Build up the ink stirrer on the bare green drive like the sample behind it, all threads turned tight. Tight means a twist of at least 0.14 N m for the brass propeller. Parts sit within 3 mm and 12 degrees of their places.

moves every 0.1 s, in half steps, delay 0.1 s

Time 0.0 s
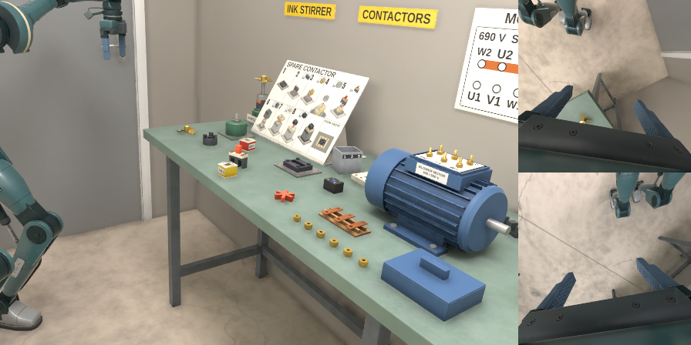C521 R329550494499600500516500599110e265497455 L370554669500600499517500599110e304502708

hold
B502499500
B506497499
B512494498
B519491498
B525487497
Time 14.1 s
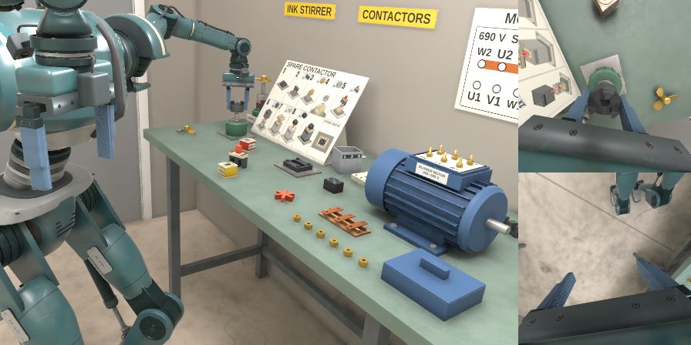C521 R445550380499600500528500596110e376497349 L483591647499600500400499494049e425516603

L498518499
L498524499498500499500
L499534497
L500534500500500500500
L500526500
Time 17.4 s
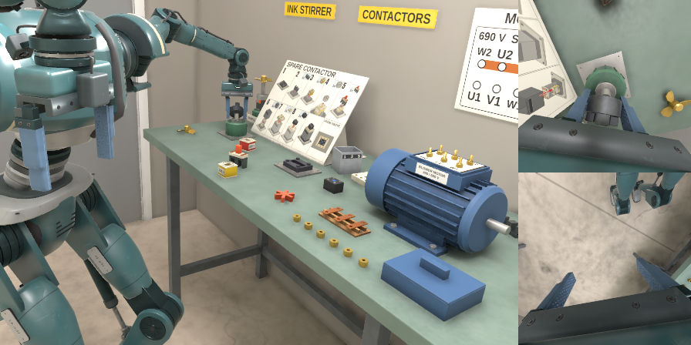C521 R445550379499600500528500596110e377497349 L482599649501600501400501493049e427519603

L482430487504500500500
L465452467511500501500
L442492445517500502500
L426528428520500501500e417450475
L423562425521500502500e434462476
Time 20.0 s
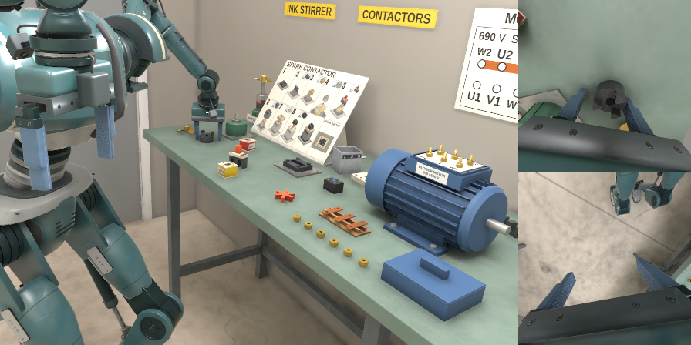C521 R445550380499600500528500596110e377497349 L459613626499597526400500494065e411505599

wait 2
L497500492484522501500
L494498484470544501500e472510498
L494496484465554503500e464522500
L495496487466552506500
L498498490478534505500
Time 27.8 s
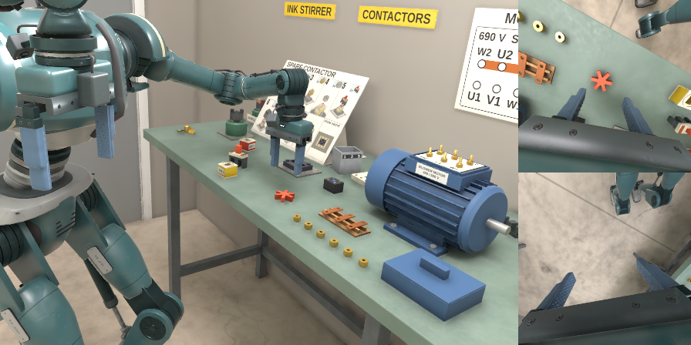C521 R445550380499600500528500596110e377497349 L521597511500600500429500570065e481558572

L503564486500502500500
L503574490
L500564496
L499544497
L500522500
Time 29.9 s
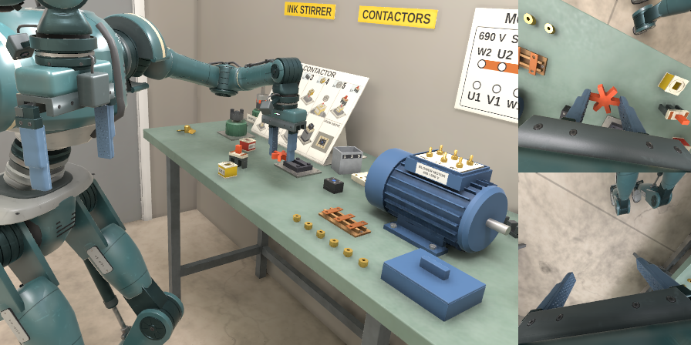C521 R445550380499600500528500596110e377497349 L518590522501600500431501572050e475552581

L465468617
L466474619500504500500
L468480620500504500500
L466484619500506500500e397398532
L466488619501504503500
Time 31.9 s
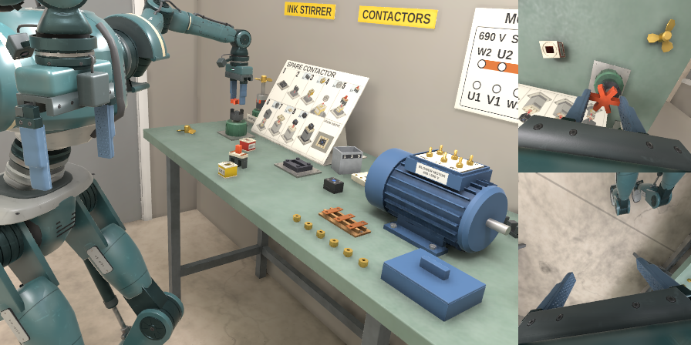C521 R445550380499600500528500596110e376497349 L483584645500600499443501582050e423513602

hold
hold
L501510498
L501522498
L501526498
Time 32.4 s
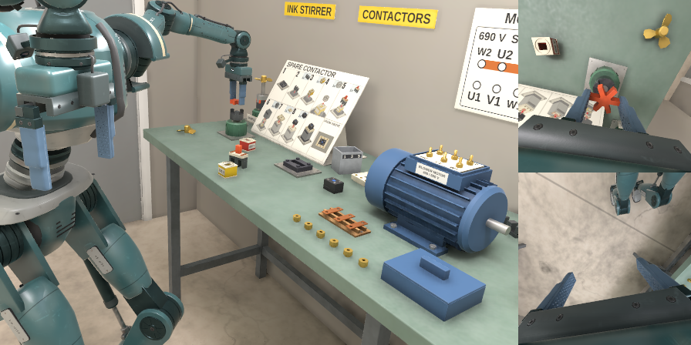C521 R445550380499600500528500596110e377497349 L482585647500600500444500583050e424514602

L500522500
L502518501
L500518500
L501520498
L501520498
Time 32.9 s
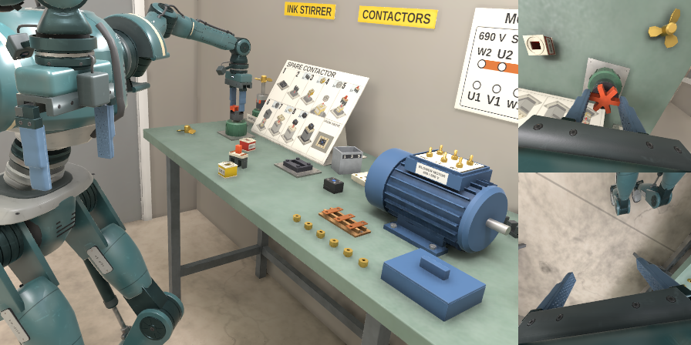C521 R445550380499600500528500596110e377497349 L483590647500600500444500583050e425515603

L500512500
hold
hold
L500504500498500499516
hold
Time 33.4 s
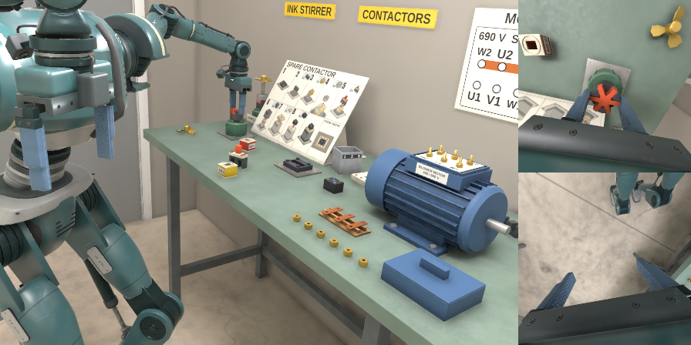C521 R445550379499600500528500596110e377497349 L483593646500600500444500583050e426516603

hold
hold
L500494500
L500468500
L500436500
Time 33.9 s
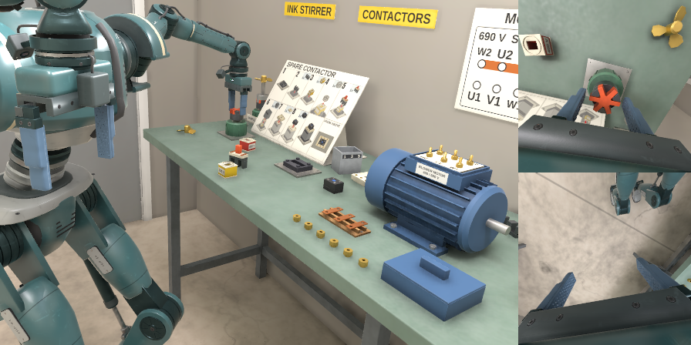C521 R445550380499600500528500596110e377497349 L483592646500600499444500583066e426516603

L501400489502502501500
L503380475
L509378455
L512388435
L518402413
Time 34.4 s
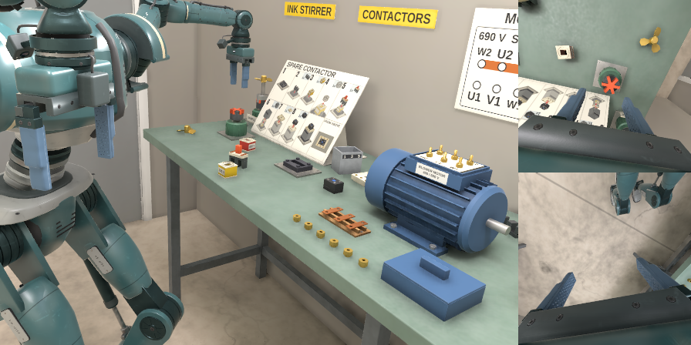C521 R445550380499600500528500596110e377497349 L484565639500600500444500583066e421508601

L521418399
L524438387500500500500
L526452379
L528466374500500500500
L528478369
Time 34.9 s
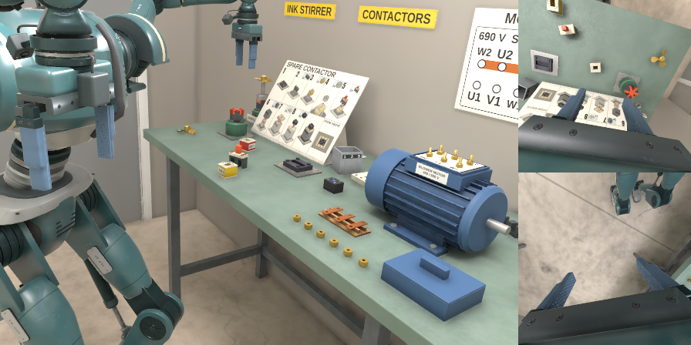C521 R445550380499600500528500596110e377497349 L490548614501600500444500583066e417500598

L529488367
L529496372
L524500392
L519504416
L510504452
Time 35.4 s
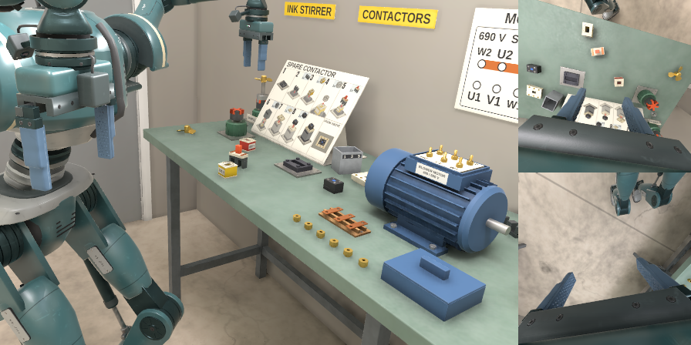C521 R445550380499600500528500596110e377497349 L498544580500600501444500583066e425498597

L504504482
hold
L500500500500500500500
hold
hold
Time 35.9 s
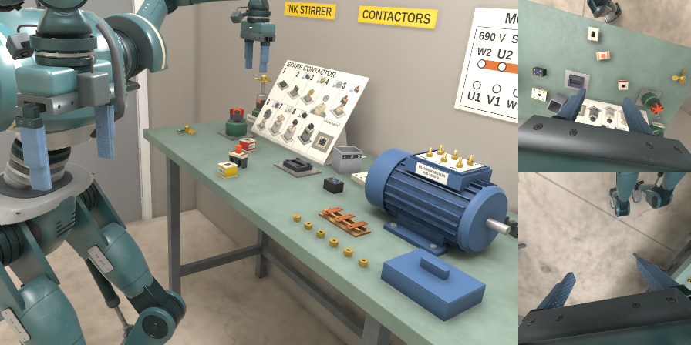C521 R445550380499600500528500596110e377497349 L499544576500600500444500583066e428499597

hold
B506499498
B516497495
B529494491
B540491487
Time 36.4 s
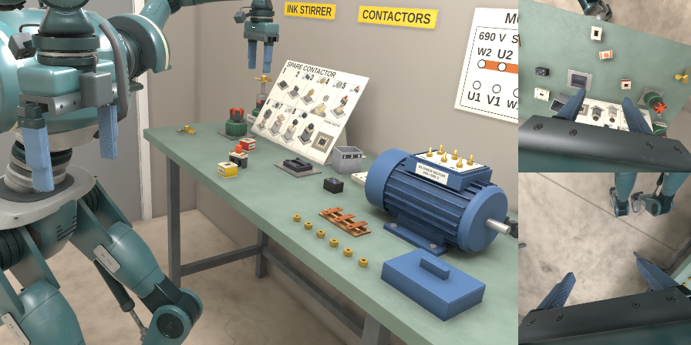C521 R447550377500600500529500596110e378497348 L504544573501600500445500584066e431499596

B549489484
B556487482
L503500499 B561486480
B564485479
B565485479
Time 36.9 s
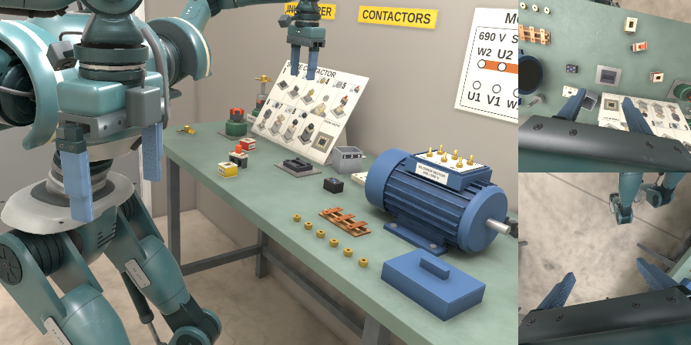C521 R466550359499600500535500594110e394497335 L535544551500600500451500587066e461499580

B564486479
B561487480
B555488482
B546489485
B537492488
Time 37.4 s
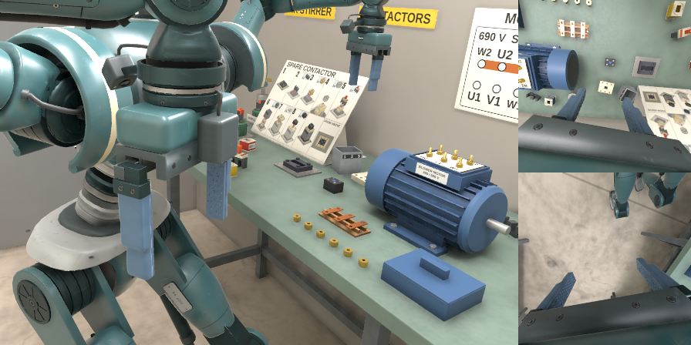C521 R486550338499600500542500591110e412497319 L569545524500600500457500590066e498499558

B526494491
B515497495
hold
hold
hold
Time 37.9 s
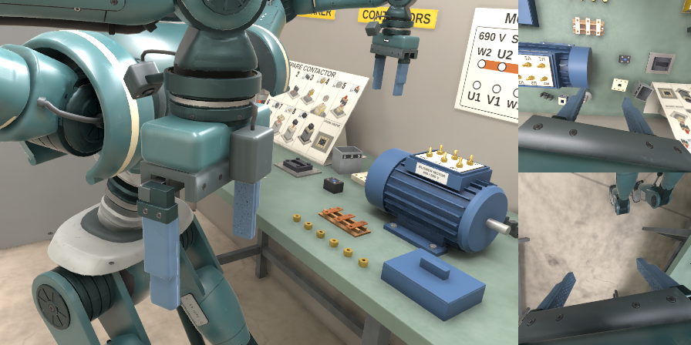C521 R491550331499600500544500590110e419497312 L578544515500600500459500591066e511499548

hold
hold
hold
hold
L527500513503516495478
L557504525503534488500
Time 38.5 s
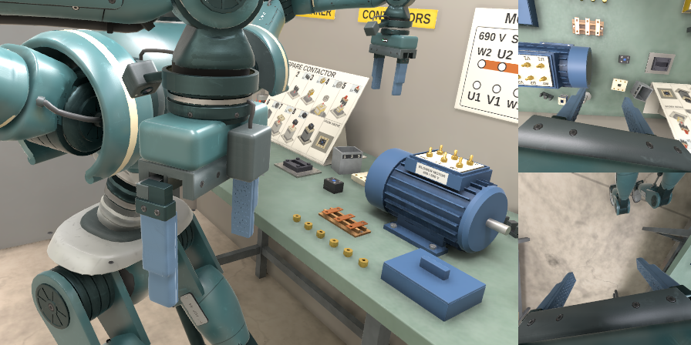C521 R491550331499600500544500590110e419497312 L578544516500600500459500591066e511499549

L581526535503550479500
L591552538502562474500
L584578532501570471500
L571596523499572470500
L557608515494570471500
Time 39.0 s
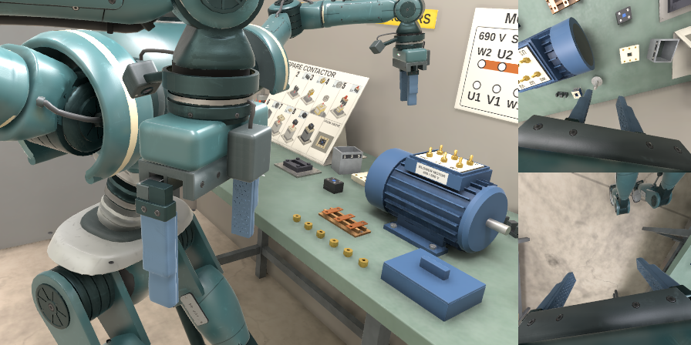C521 R491550331499600500544500590110e419497312 L597554524518598498504501600044e517508551

L547612509489570472500
L538616505485570472500
L530612502483568476500
L522594500485558480500
L516570499487544485500
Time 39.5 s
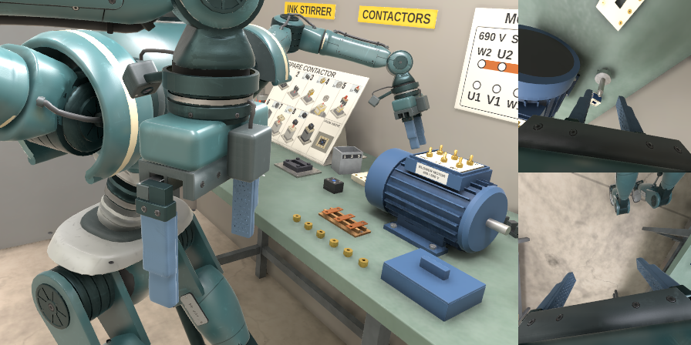C521 R491550331499600500544500590110e419497312 L609584527532590472563501578044e518518553

L507538499493524492500
hold
hold
hold
hold
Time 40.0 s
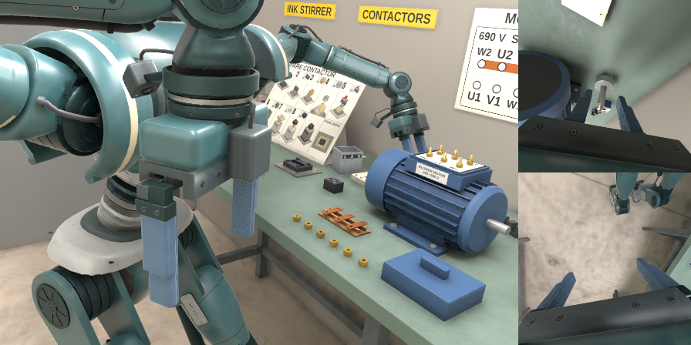C521 R491550331499600500544500590110e419497312 L610593527532587461577500563044e522523552

hold
L498504495510492507500
L496508489519482516500
L498512481527472527500
L502514483533466534500
L507518486533462536500
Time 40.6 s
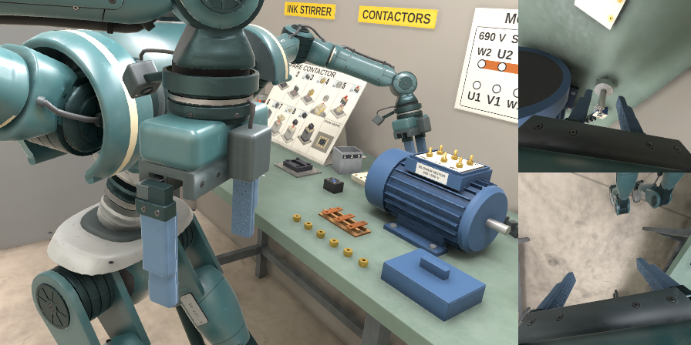C521 R491550331499600500544500590110e419497312 L610594525525593474570501572044e525523551

L512522488531464537500
L520528487522472528500
L526534484514482518500
L528534485
L526530484501498503500
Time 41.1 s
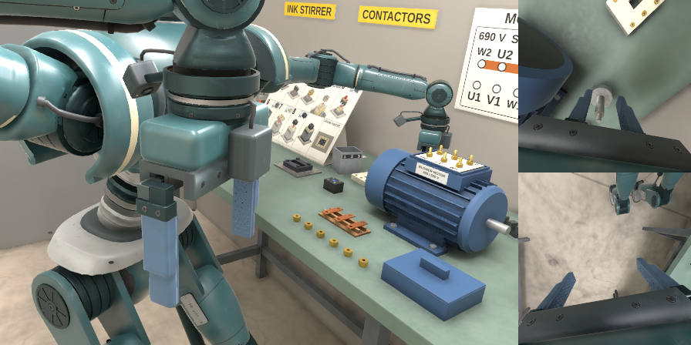C521 R491550331499600500544500590110e419497312 L614601521501600500548500588044e541538542

L516518490
L506508496
hold
hold
hold
L496498498500500500468
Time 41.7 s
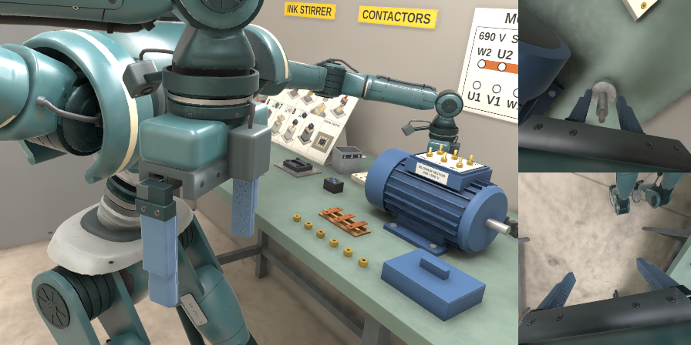C521 R491550331499600500544500590110e419497312 L617606519500600500547500588044e545542538

L495498496
hold
L498500499
hold
hold
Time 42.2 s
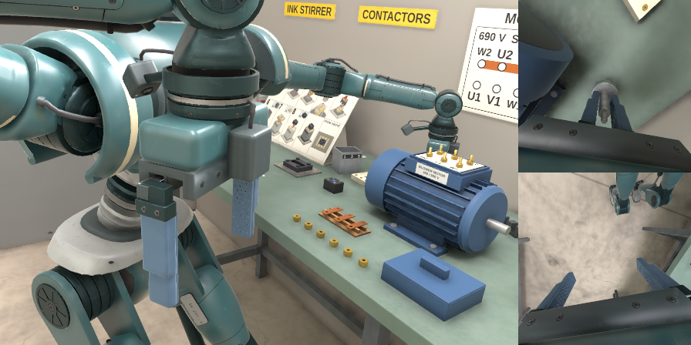C521 R491550331499600500544500590110e419497312 L617605518500600500547500588016e545542539

hold
L500496500
L500470500
L501436498
L508402488
L513382478
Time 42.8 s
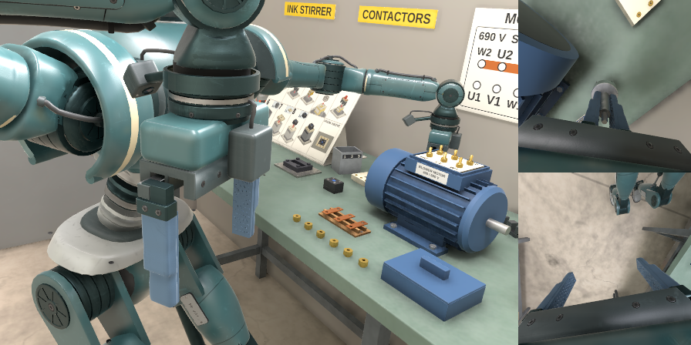C521 R491550331499600500544500590110e419497312 L617597518500600500547500588015e545541539

L513374464
L507374454
L499380444
L490386435e535472464
L479398425503502499500e525452477
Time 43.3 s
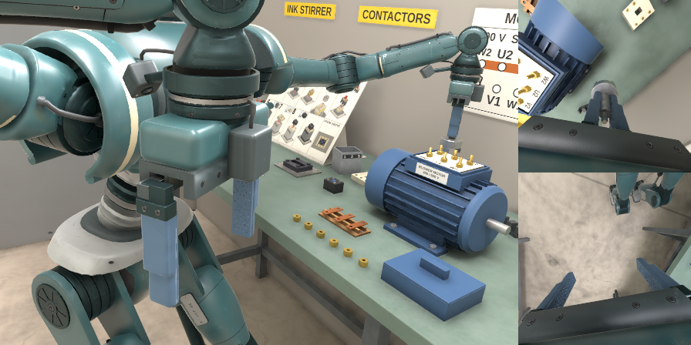C521 R491550331499600500544500590110e419497312 L619565506500600499547501588015e553538532

Re502500501 L465412421e511434487
L447426416e500434496
L431438413e496446498
L413456418e491460505
L398474426e488478510
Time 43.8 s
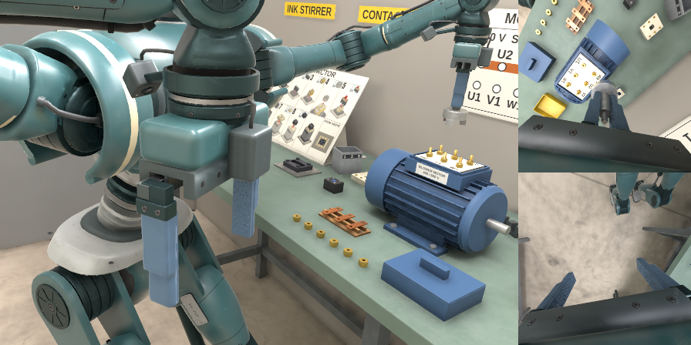C521 R491550331499600500544500590110e419497312 L606545484500600501548499588015e556523528

L382492445e481494522
L374504465500500500500e473504532
L385510489e470508534
L410510503e472510531
L446508505
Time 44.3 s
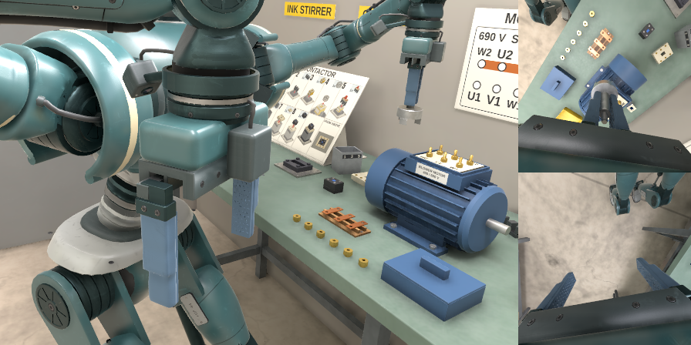C521 R491550331499600500544500590110e419497312 L577543474501600501548499588015e550521534

L479504501
hold
hold
hold
B497502506
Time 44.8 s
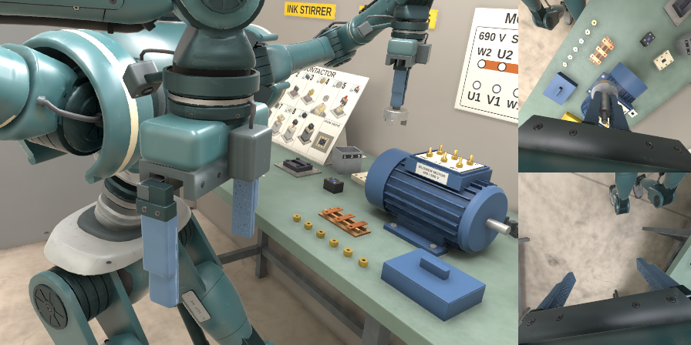C521 R491550331499600500544500590110e419497312 L573544474500600500548500588015e548522536

B491505518
B484509533
B477513547
B472516558
B467517567
